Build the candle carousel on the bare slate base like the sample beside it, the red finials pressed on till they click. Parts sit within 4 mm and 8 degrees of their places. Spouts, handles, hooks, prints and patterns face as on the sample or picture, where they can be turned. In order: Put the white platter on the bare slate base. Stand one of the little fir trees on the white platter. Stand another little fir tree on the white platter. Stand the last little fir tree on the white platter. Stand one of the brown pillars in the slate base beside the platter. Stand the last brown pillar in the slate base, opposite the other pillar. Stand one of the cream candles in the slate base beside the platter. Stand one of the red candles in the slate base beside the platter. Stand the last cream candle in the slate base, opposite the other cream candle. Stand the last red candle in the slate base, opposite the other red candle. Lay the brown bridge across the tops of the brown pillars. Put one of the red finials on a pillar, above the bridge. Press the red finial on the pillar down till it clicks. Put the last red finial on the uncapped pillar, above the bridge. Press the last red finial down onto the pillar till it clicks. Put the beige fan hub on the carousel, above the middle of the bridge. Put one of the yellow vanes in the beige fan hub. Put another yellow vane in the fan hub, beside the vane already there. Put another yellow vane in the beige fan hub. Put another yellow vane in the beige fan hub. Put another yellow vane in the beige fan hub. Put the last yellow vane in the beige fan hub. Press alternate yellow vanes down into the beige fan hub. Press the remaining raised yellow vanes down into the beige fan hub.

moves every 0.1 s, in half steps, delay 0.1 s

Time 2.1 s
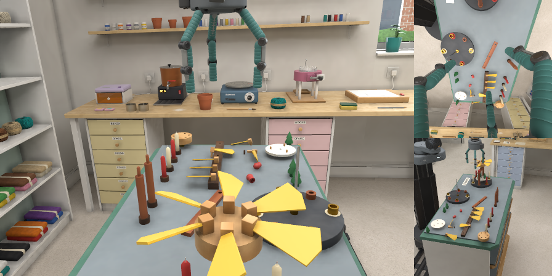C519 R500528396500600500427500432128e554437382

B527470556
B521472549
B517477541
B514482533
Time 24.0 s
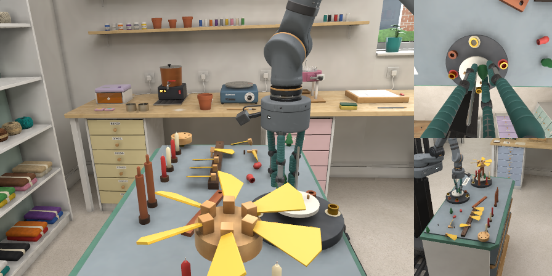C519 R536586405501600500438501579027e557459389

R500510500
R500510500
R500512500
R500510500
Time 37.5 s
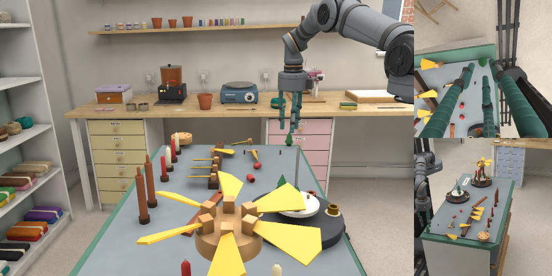C519 R568588520500600500587500549043e582495466

R500518500
R500538500
R498548501
R498548501
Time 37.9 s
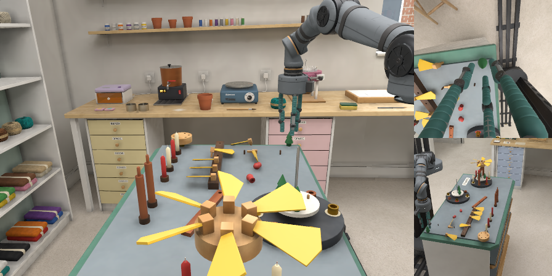C519 R568592520500600500587500549043e582497467

R500544500
R500536500
R500520500
R500506500
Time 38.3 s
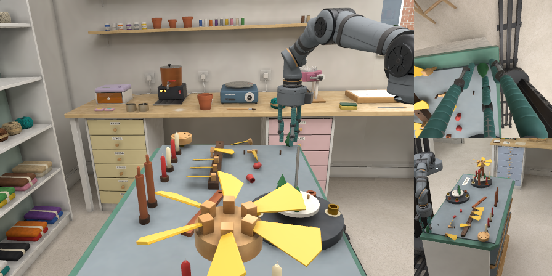C519 R568602520500600500587500549043e582503468

R500500500
hold
R500500500500500500481
hold
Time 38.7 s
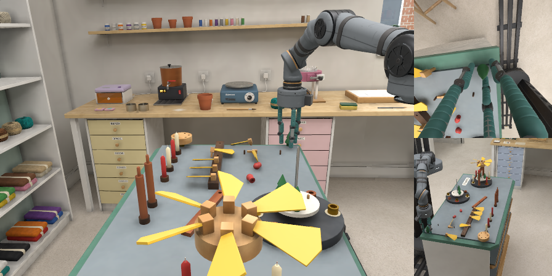C519 R568602520500600500587500549042e582503468

hold
hold
hold
hold
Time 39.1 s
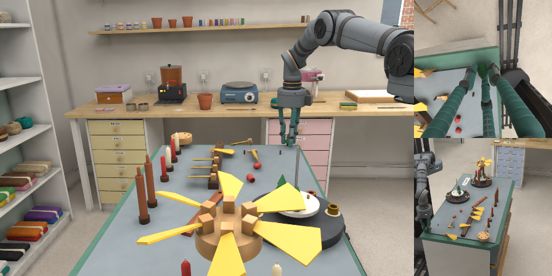C519 R568602520500600500587500549028e582503468

R500498500
R499490498500500500496
R500482493500498500500
R502484483498494501500
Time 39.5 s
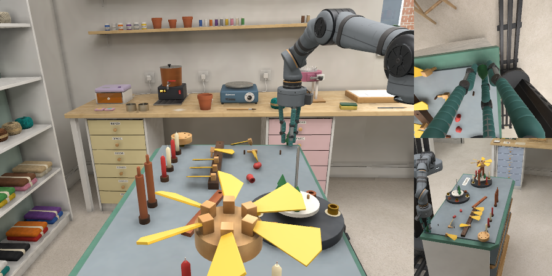C519 R568601520500600500587500550027e582503468

R502488468498490501500
R501488446500482500500
R502482425499476498500
R502476406499470498500
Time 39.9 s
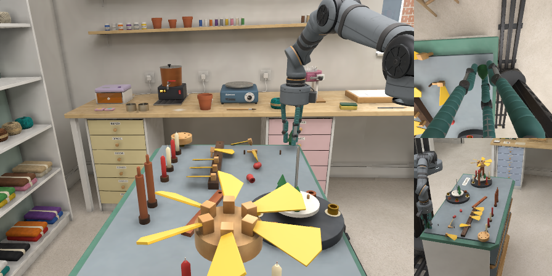C519 R569597508499600500580501561027e580492460

R505476397499466498500
R507478394499466498500
R505478395496466498500
R504476396496466498500
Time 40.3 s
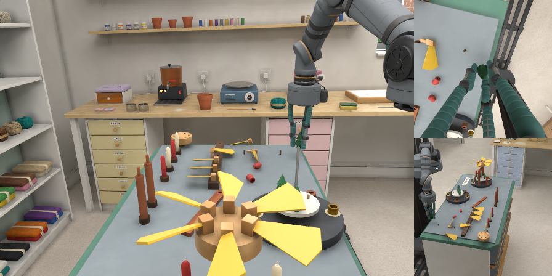C519 R570593488499600501564500577027e579481447

R501478395497466499500
R494480392497464499500
R490482392499464498500
R485484395499464498500
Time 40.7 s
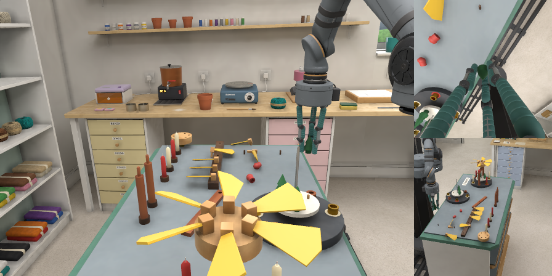C519 R570588465499600501542500591027e579469431

R480486396497464499500
R474486397496466498500
R470488397499466498500e481482421
R463492399499466498500
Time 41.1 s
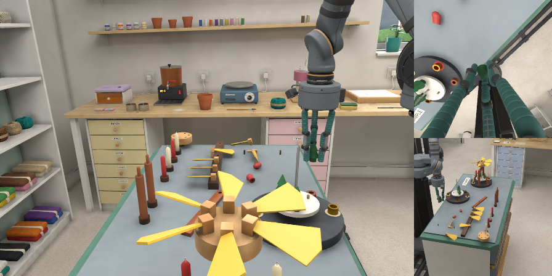C519 R564585440500600501513499599027e575461410

R462492397499466498500
R460492401498464501500
R461492402498464501500
R463492406497468499500
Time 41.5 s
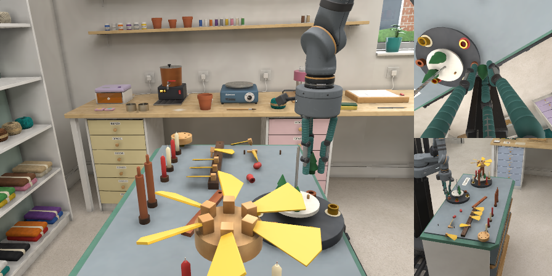C519 R557583420500600501489499599027e572458398

R465494414497472499500e492494431
R476498435498478501500
R485500458498486501500
R492512479498494501500
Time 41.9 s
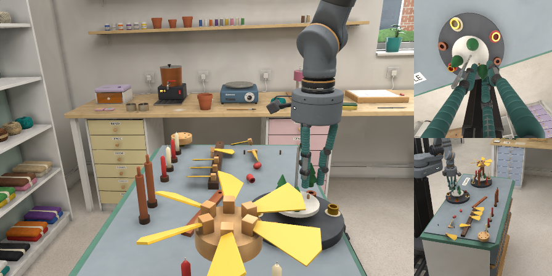C519 R551582402500600500469500595027e569456382

R497522495500498500500
R497516499
R500506500500500500500
R500500500
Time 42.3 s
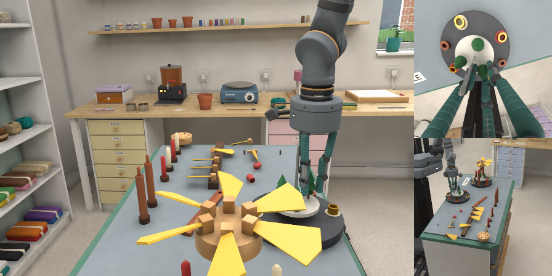C519 R550585402500600500468500595027e567458384

hold
hold
R500502500
R501506502499500503500
R501510502
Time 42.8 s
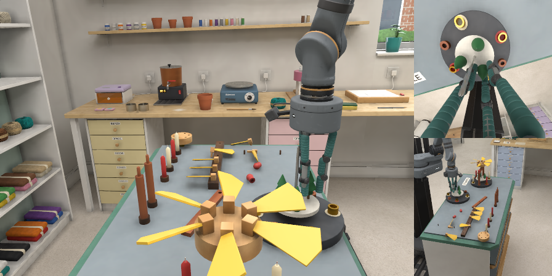C519 R550586402500600500468500595027e567458384

R501512502
R500512500
R500510500
R500510500
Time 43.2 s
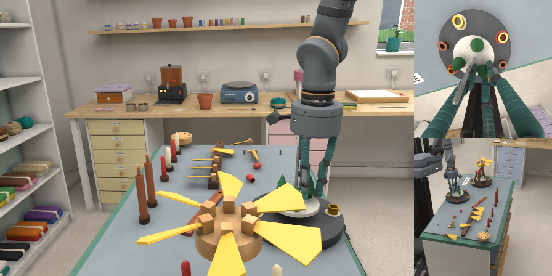C519 R550588402499600500468500595027e566460386

hold
hold
hold
hold
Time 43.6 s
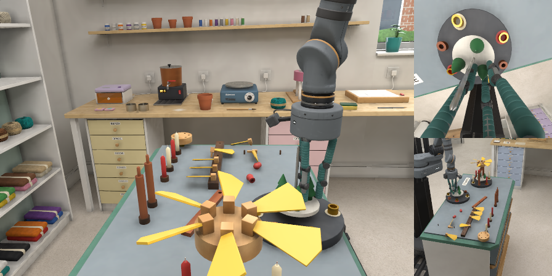C519 R551589402499600500468500595027e566460386

R500500500500500500519
hold
hold
hold
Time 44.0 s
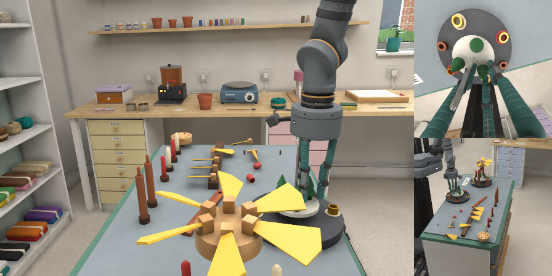C519 R551589402499600500468500595041e566460386

hold
hold
R500498500
R500478500
R502450499
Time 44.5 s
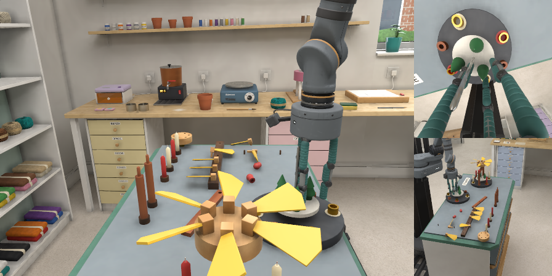C519 R551589402499600500469500595047e566460386

R508422498497502502500e552458451
R514406496493506504500
R521402492488510507500
R527406491484512509500
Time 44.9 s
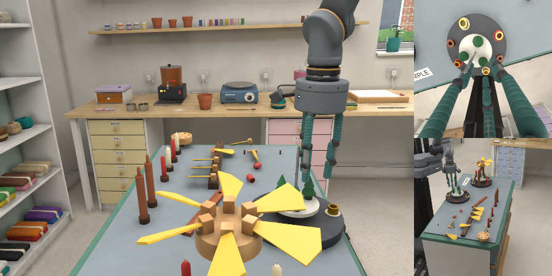C519 R553571401496600497471502596047e580450374

R523412491483514510500
R512422488483514510500
R493436488483514510500
R470452488483514510500
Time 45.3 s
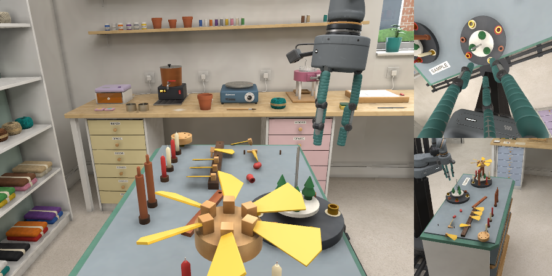C519 R556554399488599488480509597047e588446367

R439468487481514511500
R412480485478516513500
R398496484478518513500
R390506486480518514500
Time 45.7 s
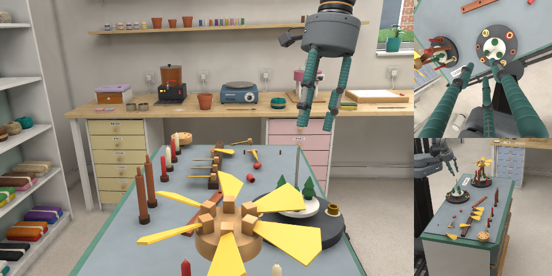C519 R544546396478595477489522597047e586447370

R388512487483516515500
R388514487483516515500
R388514487483516515500
R388514487483516515500
